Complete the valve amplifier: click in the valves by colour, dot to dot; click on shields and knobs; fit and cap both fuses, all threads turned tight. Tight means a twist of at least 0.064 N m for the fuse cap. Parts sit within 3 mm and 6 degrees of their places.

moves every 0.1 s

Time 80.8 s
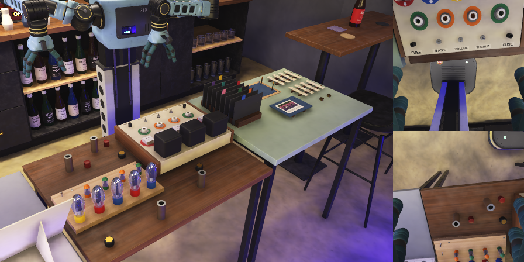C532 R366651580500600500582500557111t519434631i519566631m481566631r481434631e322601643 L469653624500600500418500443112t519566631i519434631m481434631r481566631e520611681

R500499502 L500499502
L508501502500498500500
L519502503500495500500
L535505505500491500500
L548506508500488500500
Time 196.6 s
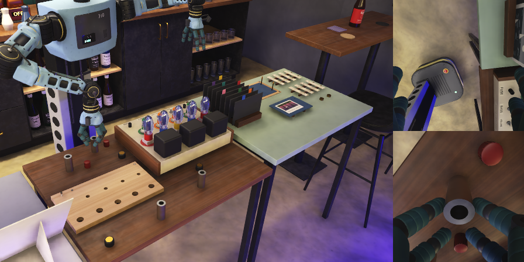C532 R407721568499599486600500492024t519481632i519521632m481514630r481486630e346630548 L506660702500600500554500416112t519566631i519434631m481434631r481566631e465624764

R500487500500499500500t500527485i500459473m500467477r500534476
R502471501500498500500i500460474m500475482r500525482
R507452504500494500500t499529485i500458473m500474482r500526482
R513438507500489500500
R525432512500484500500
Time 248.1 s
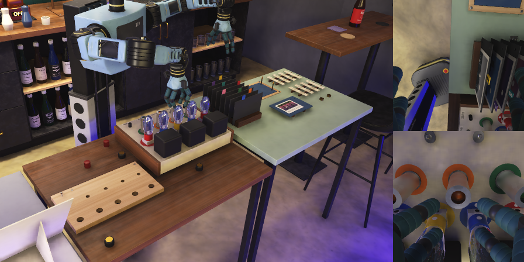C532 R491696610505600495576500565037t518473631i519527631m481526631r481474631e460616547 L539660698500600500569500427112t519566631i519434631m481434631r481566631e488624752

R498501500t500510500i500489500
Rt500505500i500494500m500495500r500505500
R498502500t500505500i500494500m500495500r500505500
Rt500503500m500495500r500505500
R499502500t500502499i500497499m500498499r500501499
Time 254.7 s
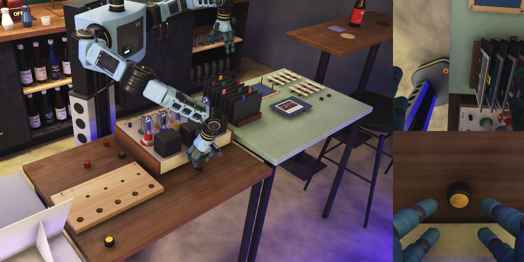C532 R515725553482596521424500435043t518470631i519530631m481530631r481471631e456638542 L539660698500600500569500427112t519566631i519434631m481434631r481566631e488624752

R495515504
R497513502
R498508501
R498504500
hold
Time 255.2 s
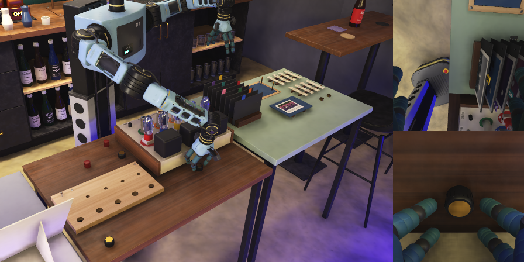C532 R514730554482596521424500435043t518470631i519530631m481530631r481471631e456641543 L539660698500600500569500427112t519566631i519434631m481434631r481566631e488624752

hold
hold
Rt500506500i500493500m500494500r500506500
R498500500500501500500t500512500i500487500m500488500r500512500
R498501500t500512500i500487500m500488500r500512500
Rt500512500i500488500m500488500r500512500
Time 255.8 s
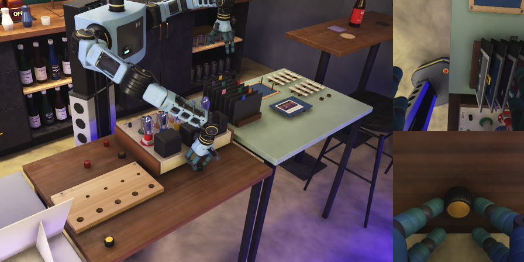C532 R514730554482596521424500435025t518479631i519521632m481521631r481479631e456641543 L539660698500600500569500427112t519566631i519434631m481434631r481566631e488624752

Rt500508497i500487495m500489496r500511496
R499498499t500525487i500462477m500467480r500533480
R502488495500498500500t500537473i500447452m500455458r500545458
R506473492500495500500t500540470i500446445m500460458r500540458
R509454489500488500500t500541470i500445443m500461460r500539459
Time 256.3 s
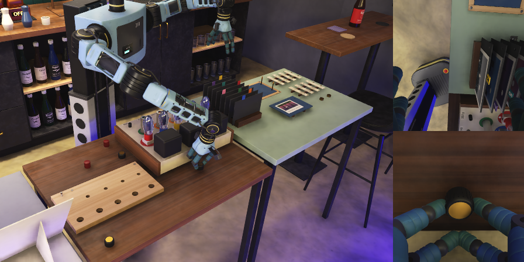C532 R515727553481596521425500434020t518483629i519520632m481504625r481496625e456640543 L539660698500600500569500427112t519566631i519434631m481434631r481566631e488624752

R511439488500481500500i500445442e509471504
R511430492500471500500t501540472i500445443
R508427499500463500500
R504430508500458500500
R499434516500456500500
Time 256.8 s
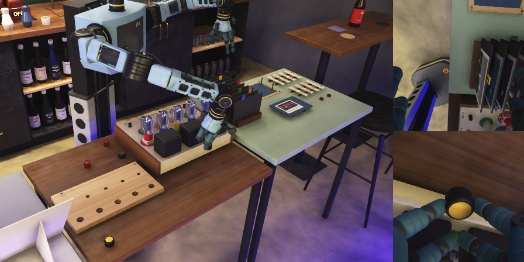C532 R520699551476596511459500409020t519483629i519520632m481504625r481496625e459626544 L539660698500600500569500427112t519566631i519434631m481434631r481566631e488624752

R494439525500455501500e502464506
R490444532500454501500
R485450539500454501500
R482456545500454501500
R479463550500455501500
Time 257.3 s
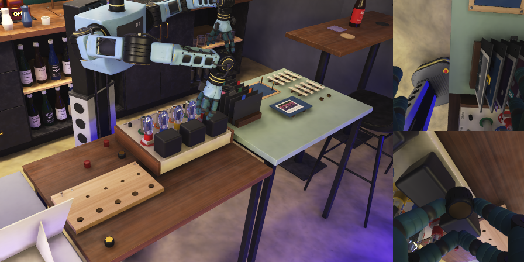C532 R516678562473596495517499402020t519483629i519520632m481504625r481496625e457611545 L539660698500600500569500427112t519566631i519434631m481434631r481566631e488624752

R477469553501455501500e498476508
R475477556501455501500e500479510
R474484558501455501500e503483513
R472491560500454501500i500445441m500462459e506488515
R472498561500454501500e508491517
